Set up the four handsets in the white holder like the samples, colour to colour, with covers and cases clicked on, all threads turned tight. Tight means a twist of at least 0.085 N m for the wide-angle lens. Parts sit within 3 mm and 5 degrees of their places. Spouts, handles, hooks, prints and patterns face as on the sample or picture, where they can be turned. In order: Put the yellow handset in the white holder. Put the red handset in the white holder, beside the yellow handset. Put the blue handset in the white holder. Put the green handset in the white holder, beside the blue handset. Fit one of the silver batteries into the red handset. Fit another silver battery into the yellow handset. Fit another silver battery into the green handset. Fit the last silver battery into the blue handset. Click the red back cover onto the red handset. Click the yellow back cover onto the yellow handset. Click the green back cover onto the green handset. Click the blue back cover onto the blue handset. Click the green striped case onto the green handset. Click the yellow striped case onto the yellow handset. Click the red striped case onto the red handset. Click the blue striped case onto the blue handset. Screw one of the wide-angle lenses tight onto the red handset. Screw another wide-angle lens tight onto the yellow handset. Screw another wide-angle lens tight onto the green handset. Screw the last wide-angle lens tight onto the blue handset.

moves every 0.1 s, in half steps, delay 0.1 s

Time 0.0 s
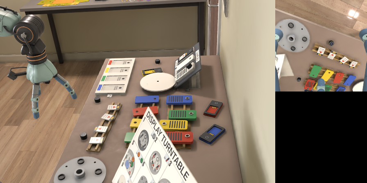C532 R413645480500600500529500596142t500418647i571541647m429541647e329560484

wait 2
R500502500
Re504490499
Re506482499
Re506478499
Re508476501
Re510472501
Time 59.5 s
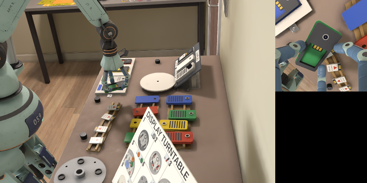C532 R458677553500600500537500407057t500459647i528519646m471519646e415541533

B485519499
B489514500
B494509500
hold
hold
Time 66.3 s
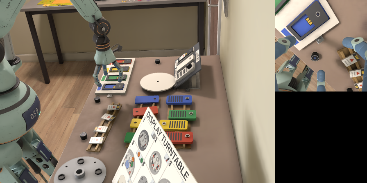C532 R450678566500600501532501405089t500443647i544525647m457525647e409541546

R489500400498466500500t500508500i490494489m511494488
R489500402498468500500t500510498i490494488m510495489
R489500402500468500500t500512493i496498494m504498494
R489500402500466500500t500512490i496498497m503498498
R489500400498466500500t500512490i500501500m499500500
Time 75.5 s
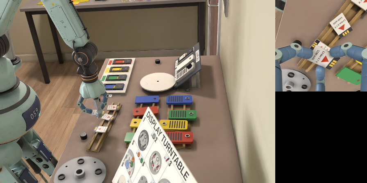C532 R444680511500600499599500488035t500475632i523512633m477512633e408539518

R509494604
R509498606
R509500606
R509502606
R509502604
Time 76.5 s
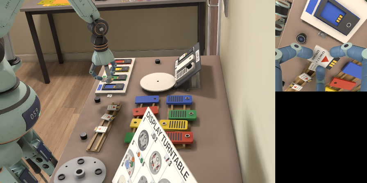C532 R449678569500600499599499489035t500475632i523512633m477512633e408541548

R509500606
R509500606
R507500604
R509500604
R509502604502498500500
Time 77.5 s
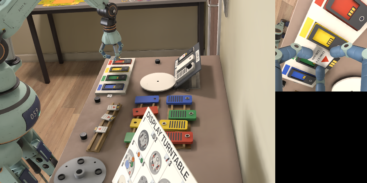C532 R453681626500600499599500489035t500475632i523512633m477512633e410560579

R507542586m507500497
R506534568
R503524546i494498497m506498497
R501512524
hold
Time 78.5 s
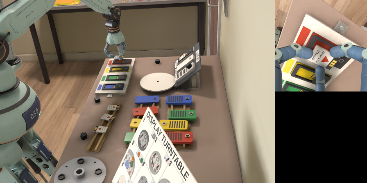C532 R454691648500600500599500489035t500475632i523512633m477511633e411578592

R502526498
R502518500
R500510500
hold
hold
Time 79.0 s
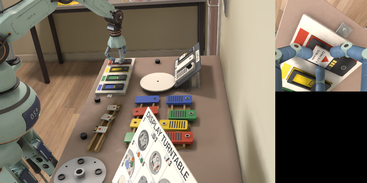C532 R454696648498600500599502490035t500475632i523512633m477511633e412583593

Ri496499498m505499498
Rt500501500i498500500m502500500
Rt500499500i501501500m499500500
R500496500
R500492500i501500500
R502492500m500501500
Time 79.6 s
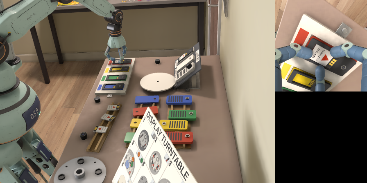C532 R454696648498600500599502490037t500474632i524512633m476511633e412583593

R504494498500502498500t500505501i494498500m506499500
Rt500504501
R504500500t500504500i494498499m506498499
R506502500t500503500i495498499m505498499
R506502500500500498500t500503500
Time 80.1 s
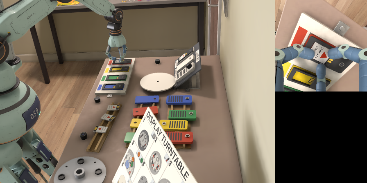C532 R455695648499600500599501489027t500478633i519511633m481511633e412582592

R504504500500502498500t500500501i499500500m501500500
R502504500t500502499i496497498m505497498
R502508498t500500499i500499500m500499500
R502512498t500503498i496498498m504497498
R500516500t500501501i501501501m498501501
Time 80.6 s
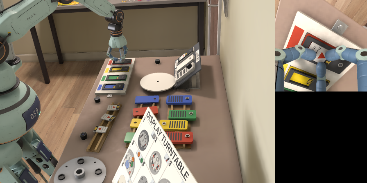C532 R456696647500600500599500488018t500481632i514508632m486508632e413583592

R500518500
R498522500i503502502
R500526500i503502503m496502503
R500530500t500498502
R500532500t500498503i504501504
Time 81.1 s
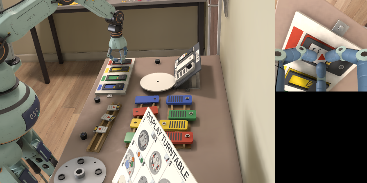C532 R456697647500600500599500488016t500484630i513508630m487508630e413584593

Rt500497504m495503505
R500530500t500497504m495503505
R500524500t500495504i506503504m494503504
R500514500t500492503i509504503m491505503
R500500500t500489503i511506503m489506503
R500486500t500489503m490506503
R500474500t500492502i508505502m492505502
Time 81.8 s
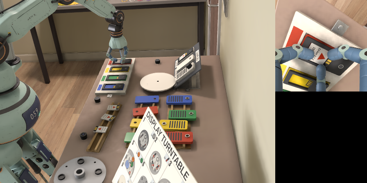C532 R457697647500600500599500488027t500478631i518510631m482510631e413584593

R500468500t500497500i503502500m497502500
R498474500t500500499
R500482502i499500500m501499500
Rt500501500
hold
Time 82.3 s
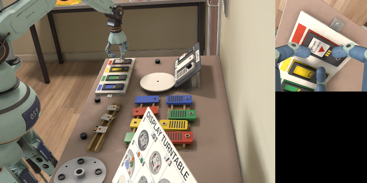C532 R457690648500600500599500488041t500471632i525515633m475514632e412579591

hold
R499492482t500498500i502500500m498501500
R497480460
R498468438
R498462420
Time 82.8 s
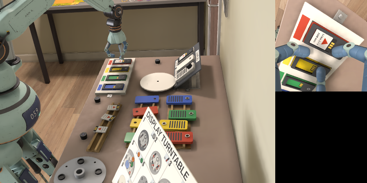C532 R456688642500600500599500488044t500470633i526514633m474515633e412575589

R499460410
R497464404498498500500
R497474400
R497484398
R497492396
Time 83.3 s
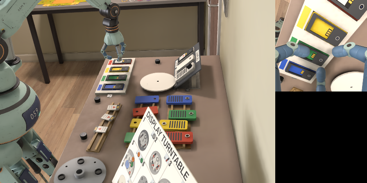C532 R456679616500600500599500489044t500470633i526515633m474515633e411557574

R497498398
R497500396
R497500396
R497500398500498500500
R497500396
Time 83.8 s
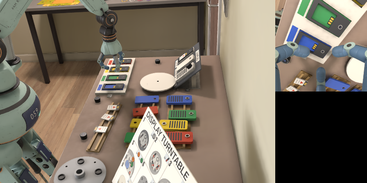C532 R455678587500600500599500490044t500470633i526515633m474515633e411548559

R497502396
R497502398
R497508396
R497516400
R497526404
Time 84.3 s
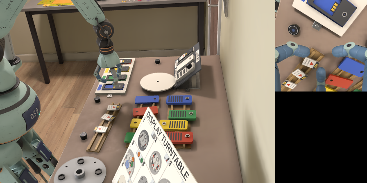C532 R454679558500600501600500490044t500470633i526515633m474515633e411543544

R497534412
R498530432
R499522452
R499512476
hold
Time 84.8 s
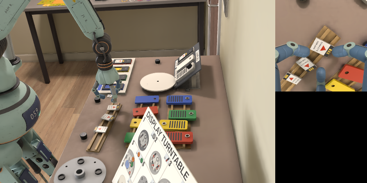C532 R454687539500600501600500490044t500470633i526515633m474515633e416546533

R500500500
hold
R500502500
R498514500500498500500
R498528500500496500500
R498536498
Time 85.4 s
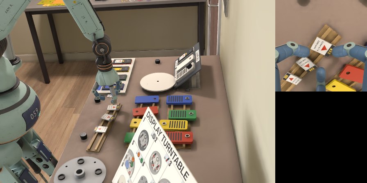C532 R454687539500600500600500491044t500470633i526515633m474515633e417547533

R498538498
R498534498
R500526500
R500516500
hold
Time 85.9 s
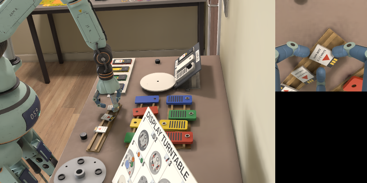C532 R453697539500600500600500492044t500470633i526515633m474515633e423553534

R500500500
Rt500504500i495497500m505497500
Rt500510500i490495500m510495500
Rt500506500i495498500
Rt500504500i499501499m500501499
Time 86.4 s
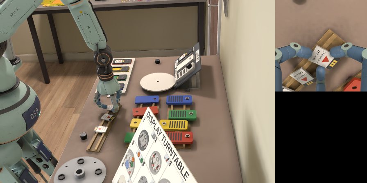C532 R454698539500600500600500492037t500474633i523512633m477513633e423554534

Rt500499499i496499497m504499497
Rt500500498i493497496m506497496
Rt500500499i493497497m506497497
hold
hold
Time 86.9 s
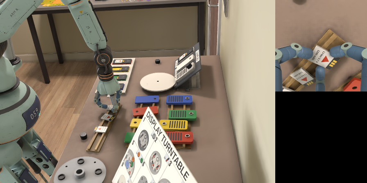C532 R454698539500600500600500492035t500476632i523512633m477511633e423554534

R500480500
R500460506
R499446528
R498444554
R498448576
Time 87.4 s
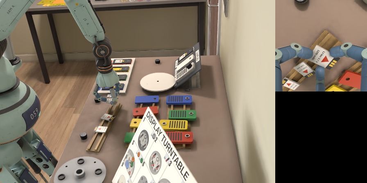C532 R453689543500600500600500492035t500475632i523512633m476511633e419549535

R499454590
R499464596
R499472602
R497486602500502500500m507499497
R499494604
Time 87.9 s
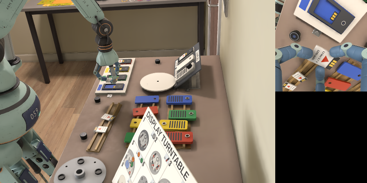C532 R453678568500600500600500492035t500475632i523512633m476511633e410543547

R499498604
R499500602
R499506604
R499514602502502500500
R497526598
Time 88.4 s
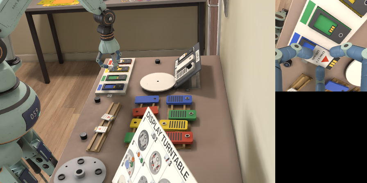C532 R452679597500600499600500491035t500476632i523512633m477511633e410548562

R499536594
R499540590
R500542584
R498534566502502500500
R499524548
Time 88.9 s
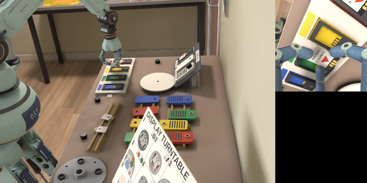C532 R452689622500600499599500490035t500476632i523512633m477511633e412561578

R499510524
hold
hold
R500500498
R500502500
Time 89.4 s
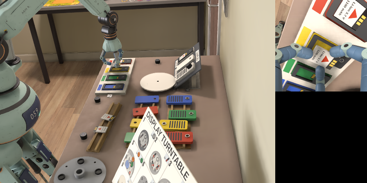C532 R451691626500600500599500489035t500476632i523512633m477511633e412565582

R502514500
R502524500502500500500
R502526498
R500520498
R500510500
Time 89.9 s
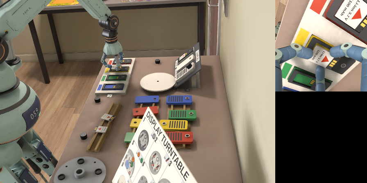C532 R452695626500600501599500489035t500476632i523512633m477511633e413568582

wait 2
Ri495498498m505499498
Rt500501500i498499500m502500500
Rt500499500i501501500m499501500
R500496500
R500492500
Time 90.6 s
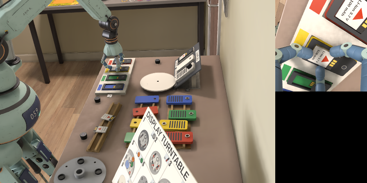C532 R452696626500600501599500489035t500476632i523512633m477512633e414569583

R502492500t500499500
R504494500t500505500i494498499m506498499
R506498498
R506500498
R504500498498500500500t500502501i495498500m505498500
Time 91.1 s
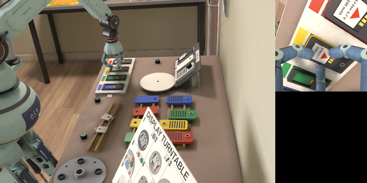C532 R452695626500600501599500489032t500477632i521512633m478511633e413568582

R504502500t500502500
R506504500t500498500i499500500m501500500
R506504500t500503498i495497497m505497497
R502508500t500502500i499500500m501500500
R500512500t500503499i496498498m504498498
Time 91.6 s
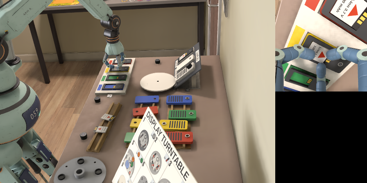C532 R454695626500600500599500489021t500480632i515509632m485509632e414569582

R500516500t500499501i501500501m499501501
R500518500t500500501i502501501m498501501
R500522498m497501503
R500526498t500499503i504501503
R500530498t500498503i503501503m497501503
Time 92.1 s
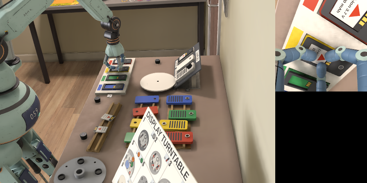C532 R454697626500600500599500489016t500483630i513508630m487508630e415571583

R500532498t500500501i499499501m500499501
Rt500502500i497498499m503498499
Rt500503500i496497499m504497499
R498522498t500499503i500500502m500500502
R498510498t500491505i509505505m491505505
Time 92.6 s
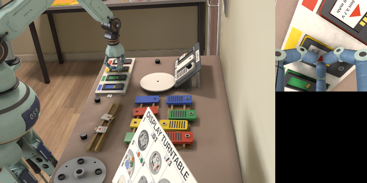C532 R454698626500600501599500489010t500485627i510506627m490506627e415572583

R498494498t500486506i514508506m486508506
R500480498t500485506i515509506m485509506
R500472500t500489504i512507504m488507504
R500468500t500497501i504502501m495503501
R500476500t500501500m499500500
